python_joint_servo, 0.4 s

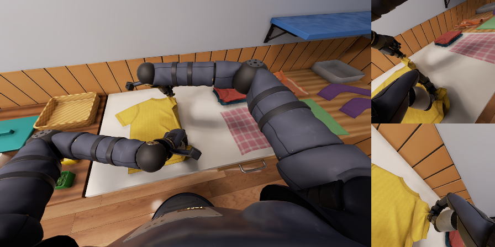R joints 89 9 -94 82 47 -97 74, 615 -36 916, 0 -34 -94, 99 -14 5, 0, tips 20 47 121, 20 60 126, 7 49 121, -10 43 56, -22 42 51. L joints 67 23 -92 137 24 -87 98, 346 -58 865, 0 -28 -96, -95 31 -9, 0, tips 17 -43 122, 18 -58 125, 7 -53 123, -10 -43 56, -22 -42 51. Torso joints 626. Base. Head -11 53. Camera 123 -15 1329, 59 -12 -80, -20 -98 0
right.servo_j([1.560, 0.160, -1.639, 1.429, 0.827, -1.687, 1.283])
right.gripper.move(0.000)
right.move_thumb(0.020, 0.047, 0.121)
right.move_index(0.020, 0.060, 0.126)
right.move_middle(0.007, 0.049, 0.121)
right.move_ring(-0.010, 0.043, 0.056)
right.move_little(-0.022, 0.042, 0.051)
left.servo_j([1.170, 0.394, -1.609, 2.391, 0.423, -1.515, 1.708])
left.gripper.move(0.000)
left.move_thumb(0.017, -0.043, 0.122)
left.move_index(0.018, -0.058, 0.125)
left.move_middle(0.007, -0.053, 0.123)
left.move_ring(-0.010, -0.043, 0.056)
left.move_little(-0.022, -0.042, 0.051)
torso.move(0.626)
base.move(0.000, 0.000, 0.000)
head.move(-0.199, 0.931)

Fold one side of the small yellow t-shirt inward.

right.servo_j([1.554, 0.094, -1.671, 1.366, 0.824, -1.684, 1.215])
right.move_thumb(0.021, 0.078, 0.102)
right.move_index(0.020, 0.037, 0.115)
right.move_middle(0.005, 0.038, 0.114)
right.move_little(-0.021, 0.042, 0.051)
left.servo_j([1.108, 0.499, -1.649, 2.423, 0.270, -1.365, 1.741])
left.move_thumb(0.020, -0.075, 0.103)
left.move_index(0.020, -0.039, 0.116)
left.move_middle(0.005, -0.039, 0.115)
left.move_little(-0.021, -0.042, 0.051)
torso.move(0.631)
